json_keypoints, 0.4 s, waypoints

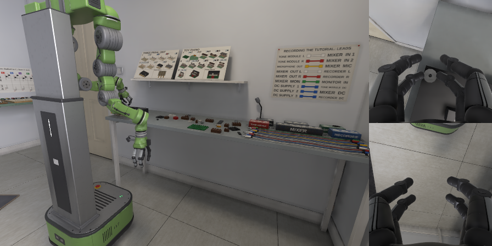R 36 -435 660, 0 0 -100, 98 22 0, 60, tips 18 -38 147, 18 38 147, -18 38 147, -18 -38 147. L 608 205 876, 55 14 -82, 25 -97 0, 32, tips 18 24 147, 18 -23 147, -18 -19 145, -18 19 145. Base. Camera -655 -1023 1107, 88 42 -24, 44 -90 2
{"right": {"points": [35.8, -434.9, 779.8, -3.1, -443.4, 659.7, 75.0, -426.1, 659.9], "thumb": [18.4, -38.1, 146.6], "index": [18.4, 37.9, 146.8], "middle": [-18.4, 37.9, 146.8], "ring": [-18.4, -37.9, 146.8]}, "left": {"points": [541.5, 187.5, 974.4, 614.2, 179.6, 875.9, 601.5, 229.5, 875.9], "thumb": [18.4, 24.1, 146.7], "index": [18.4, -23.4, 146.7], "middle": [-18.4, -18.9, 145.2], "ring": [-18.4, 18.8, 145.4]}, "base": [0.0, 0.0, 0.000]}

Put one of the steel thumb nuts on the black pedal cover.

{"right": {"points": [35.4, -434.9, 779.8, -3.2, -443.4, 659.7, 74.9, -426.1, 660.0], "thumb": [18.4, -38.6, 146.6], "index": [18.4, 38.2, 146.8], "middle": [-18.4, 38.2, 146.8], "ring": [-18.4, -38.2, 146.8]}, "left": {"points": [544.4, 182.9, 976.3, 614.7, 178.8, 875.4, 596.3, 230.0, 875.2], "thumb": [18.4, 25.4, 146.7], "index": [18.4, -25.3, 146.7], "middle": [-18.4, -19.7, 144.1], "ring": [-18.4, 21.2, 144.9]}, "base": [0.0, -0.1, 0.000]}
